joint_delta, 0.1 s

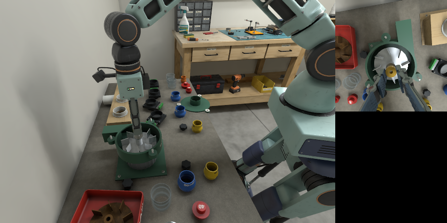R joints 17 47 51 91 -40 62 -160, 548 153 156, 0 1 -100, 42 -91 -1, 26. Torso joints 376. Base. Camera 356 551 505, 18 -80 -57, -98 -21 -2

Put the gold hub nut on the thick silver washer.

R498504497502497495503474 B500500500
